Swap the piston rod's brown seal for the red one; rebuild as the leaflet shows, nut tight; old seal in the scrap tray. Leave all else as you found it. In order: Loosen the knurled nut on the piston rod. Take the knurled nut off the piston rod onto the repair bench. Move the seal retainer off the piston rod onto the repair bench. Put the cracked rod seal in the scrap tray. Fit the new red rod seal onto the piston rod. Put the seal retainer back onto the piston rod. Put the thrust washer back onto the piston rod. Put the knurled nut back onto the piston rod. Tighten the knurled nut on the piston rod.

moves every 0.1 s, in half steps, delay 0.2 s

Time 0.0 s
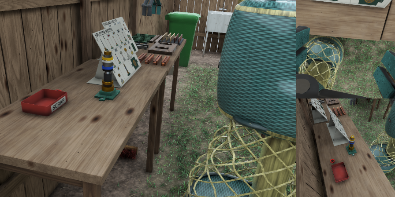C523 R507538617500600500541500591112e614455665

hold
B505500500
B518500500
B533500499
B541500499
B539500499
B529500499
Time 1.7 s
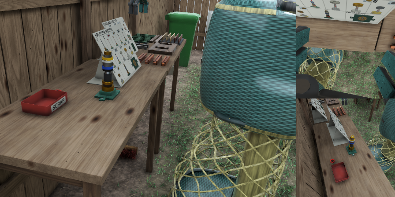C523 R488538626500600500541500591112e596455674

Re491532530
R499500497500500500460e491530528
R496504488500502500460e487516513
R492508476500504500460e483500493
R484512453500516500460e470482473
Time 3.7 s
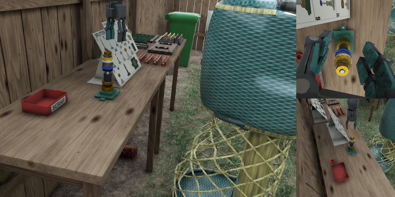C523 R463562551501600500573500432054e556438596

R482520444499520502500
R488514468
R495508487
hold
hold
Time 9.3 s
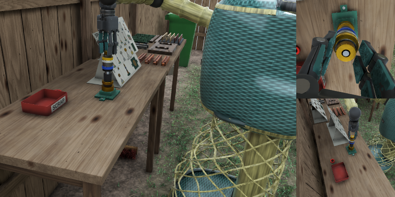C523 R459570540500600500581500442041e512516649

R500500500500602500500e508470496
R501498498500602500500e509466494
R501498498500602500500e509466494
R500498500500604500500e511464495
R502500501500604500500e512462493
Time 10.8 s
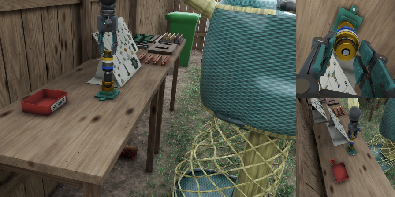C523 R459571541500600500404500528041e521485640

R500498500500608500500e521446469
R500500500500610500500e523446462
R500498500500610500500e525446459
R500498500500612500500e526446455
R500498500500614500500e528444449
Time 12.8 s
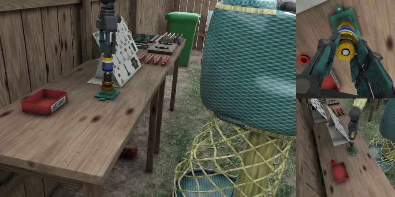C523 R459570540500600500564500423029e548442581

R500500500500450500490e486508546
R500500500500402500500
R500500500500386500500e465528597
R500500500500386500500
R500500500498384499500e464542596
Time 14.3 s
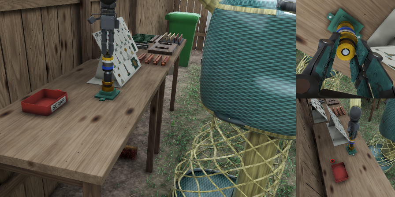C523 R459570540499600500469500595029e526473633

R499502502501392498500
R499502502500392500500e479556531
R499504502500390500500
R501504503500392500500e481554524
R501504503500394500500
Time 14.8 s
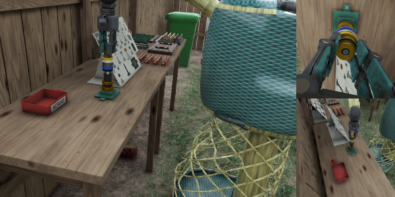C523 R459570540499600500401500512029e520488641

R501504503501396498500e483548518
R501504503501396498500
R501504503500396500500e485546514
R501504503500398500500e485548512
R501504503501398498500e486544510
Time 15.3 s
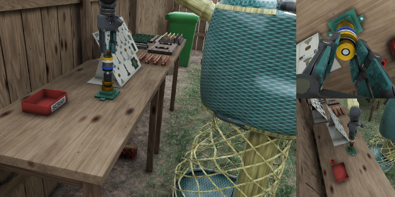C523 R459570540500600500436499423029e516500646

R501504503501396498500
R501504503501396498500e488538507
R501504503501396498500
R501504503501396498500e489536505
R501504503502396501500e489538502
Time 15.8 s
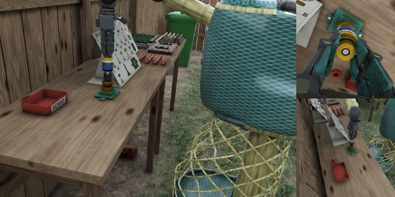C523 R459569540500600499529499404029e513510648

R501504503502396501500
R501504503503420499512e493524500
R501504503503462499500
hold
hold
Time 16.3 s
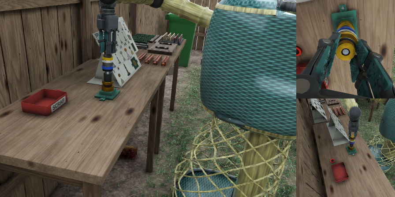C523 R459570541500600500581500442042e511518649

R502500497500500500500
hold
hold
hold
hold
hold
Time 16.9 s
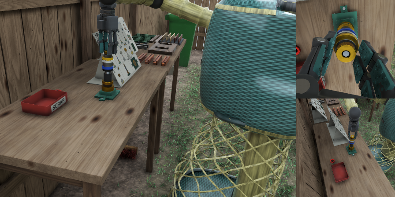C523 R459570541500600500582500442041e511518649

R500500500500544500500
R500500500500588500500e507472497
R501498498500602500500e507472497
R499498497500604500500e508470496
R500500500500604500500e509470497
R500498500499604502500
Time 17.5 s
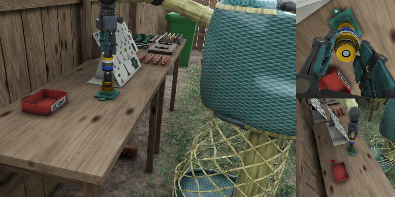C523 R459570540500600500533500405041e513511648

R500498500500604500500e512462493
R500498500500604500500e510466492
R500502500500604500500e512464493
R500498500500602500500e512460489
R501498498500602500500e513460487
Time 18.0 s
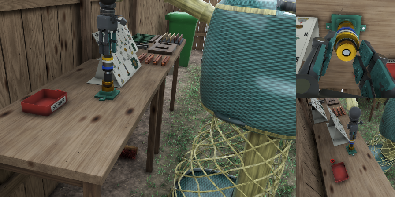C523 R459570540500600500438500421041e516501646

R500498500500604500500e515458486
R500498500500604500500e516456484
R500500500500606500500e515454481
R500500500500606500500e516452480
R501498498500608500500e519450476
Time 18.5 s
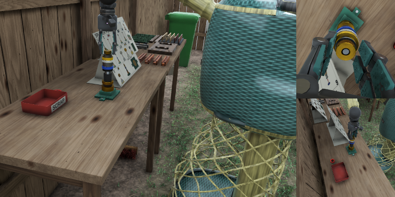C523 R459570541500600500402500519041e520489642

R501498498500608500500e519450472
R500498500500608500500e521448469
R500498500500608500500e524446465
R500498500500610500500e524446461
R501498498500612500500e525444456
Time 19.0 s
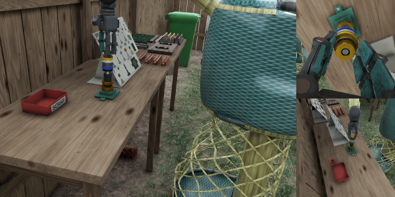C523 R459570541500600500466500594041e526475634

R500498500500614500500e527444450
R501500498500612500500e528444444
R501500498500614500500e532446439
R500498500500614500500
R500498500500614500500e534448429
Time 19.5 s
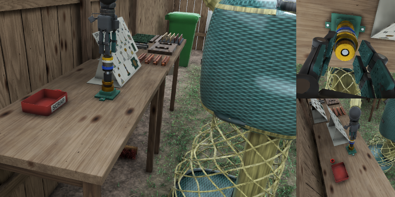C523 R459570540500600500558500582041e533460620

R499498497500612500500e531454427
R498500499500614500500e532456420
R500498500500614500500e536460415
R501498498502614501500e535464413
R501498498502612501500
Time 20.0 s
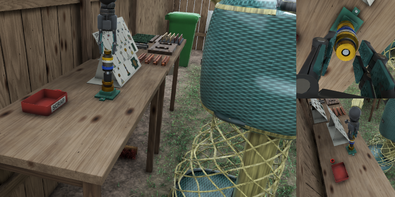C523 R459570541501600500599499486041e542447598

R500498500500586500481
R500500500500542500500
hold
hold
hold
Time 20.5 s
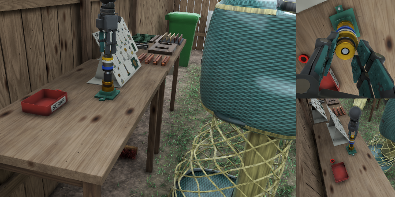C523 R459570540500600500564500423029e548442583

hold
R500502500500498500490
hold
hold
hold
hold
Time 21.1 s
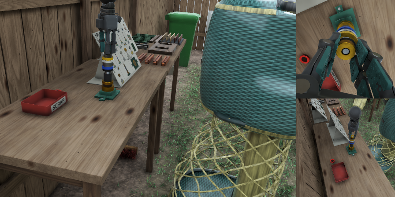C523 R459570540500600500564500423028e548442583

R502502501500452500500e485510548
R502502501500402500500
R502502501500386500500e465532597
R502502501500384500500
R500502500498384499500e462544595
R500502500499384497500e460550591
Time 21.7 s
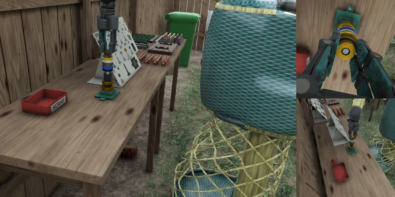C523 R459570540500600501600500491028e542448601

R499502502501384498500
R499502502498384499500e463558579
R499502502498384499500e462564578
R499504502501384498500e464564567
R499504502500384500500
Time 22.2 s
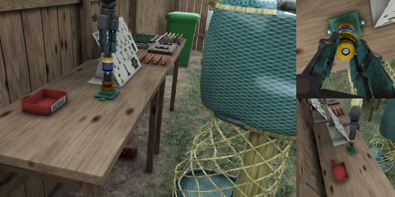C523 R459569540500600500554500584028e532462622

R499504502500384500500e470562555
R499504502501386498500
R499504502501388498500e474562542
R499504502500388500500
R499504502500390500500e476558535
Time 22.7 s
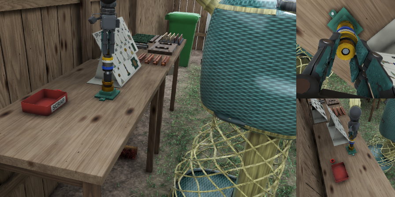C523 R459569540500600500451500587028e525477636

R499504502500390500500e476558532
R499504502500390500500e478558529
R500504500500392500500
R500504500501394498500e482550519
R500504500501392498500
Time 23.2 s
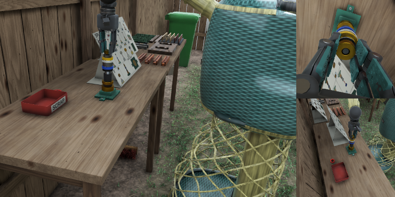C523 R459569540500600500400500504028e519491643

R500504500500394500500e484548516
R502506501500394500500
R502506501501396498500e487546513
R502506501501394498500
R502506501501394498500e486546510
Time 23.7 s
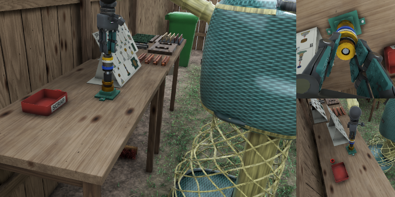C523 R459569540500600500451500413028e515503647

R502506501501394498500
R502506501501394498500e488542507
R502506501501394498500
R502506501501394498500e489538505
R502506501501394498500e489540505
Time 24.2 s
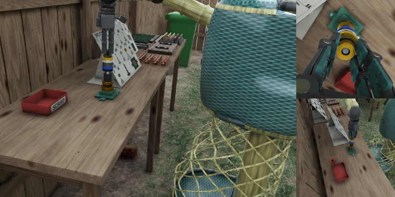C523 R459569540500600500537500407028e513512648

R501506503501418498513
R501506503501460498500
hold
hold
hold
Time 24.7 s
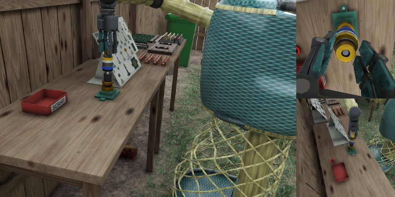C523 R459570541500600500582500442041e511518649

hold
R500500500500544500500e503490499
R500500500500588500500e506480499
R501498498500602500500e508472498
R501498498500604500500e509466497
R500498500502604501500e509466497
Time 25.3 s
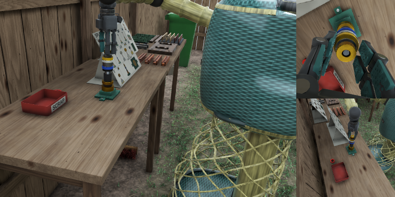C523 R459570540501600500533500405041e512514649

R500500500502604501500
R501500498499604502500e511466495
R500498500499604502500
R499500502500604500500e512464493
R500498500500604500500e511466491
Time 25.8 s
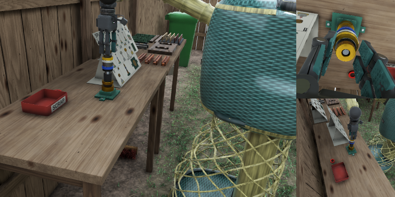C523 R459570541500600500439500421041e515504647

R501500498500604500500
R501498498500604500500e513458487
R500498500500604500500
R499500502500606500500e516456484
R500498500499608502500
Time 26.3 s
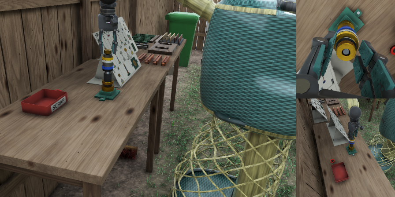C523 R459570540500600500400500498041e519492643

R501498498499608502500e519452476
R501498498500608500500e517454475
R500500500500608500500
R500498500500608500500e522448467
R501498498500610500500
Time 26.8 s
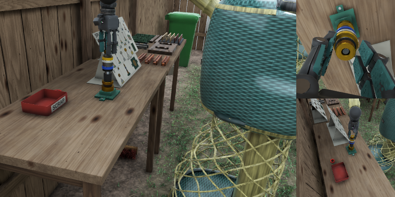C523 R459570541500600500447500585041e524478636

R500500500500612500500e524446458
R498498499500614500500
R501498498499612502500e528446449
R501498498499614502500
R500498500500614500500e530448438
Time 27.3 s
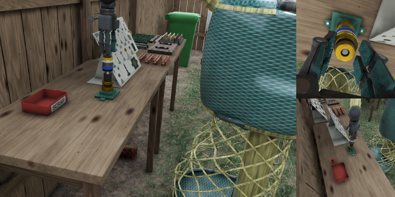C523 R459570540500600500549500587041e531463624

R500498500500612500500
R501500498500612500500e532452428
R501498498500614500500
R500498500500614500500e535460417
R500498500499612502500
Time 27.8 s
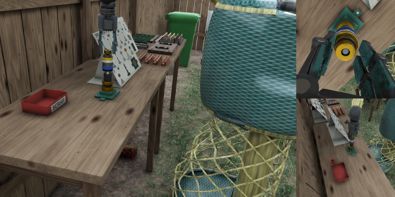C523 R459570540500600500599500486041e540449604

R500500500499614502500e534468412
R501498498500588500481
R500500500500542500500
hold
R500500500
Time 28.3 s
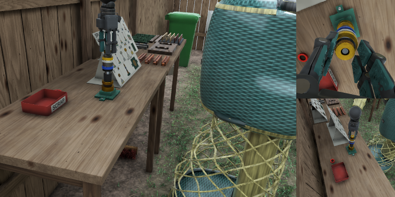C523 R459569540500600500564500423029e547443585

hold
hold
R500500500500450500490e484512545
R500500500500402500500e469526585
R500502500500386500500e464534596
R500502500500386500500
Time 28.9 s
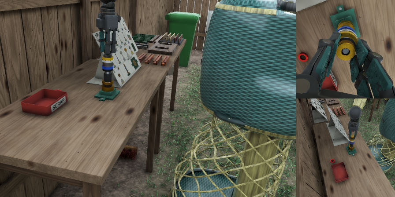C523 R459569540500600501581500442029e544445594

R500502500501384498500e463546591
R500502500498384499500
R500502500498384499500e464554585
R500502500500384500500
R500502500501384498500e464560570
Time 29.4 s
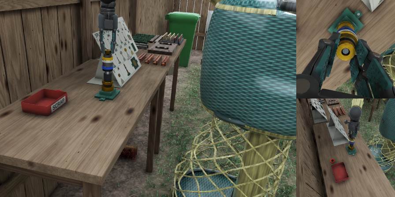C523 R459569540500600500590500544028e535457616

R500502500501386498500
R501502503498384499500e468564561
R501502503498384499500e469568556
R501502503501386498500e471564546
R502504501500388500500
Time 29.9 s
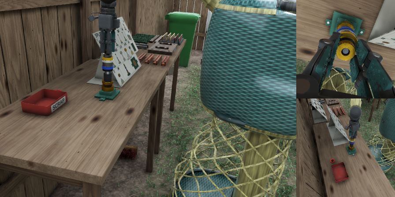C523 R459569540500600500491500600028e527472632

R502504501500390500500e475558536
R501504503501390498500
R501504503501390498500e476558528
R501504503500390500500
R501504503500390500500e481552521
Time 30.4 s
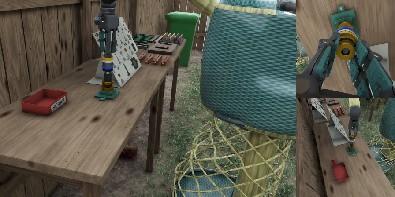C523 R459569540500600500410500543028e521487641

R501504503500392500500e482552519
R501504503500396500500e483550518
R501504503502396501500e484546513
R501504503500394500500
R501504503500394500500e488542511
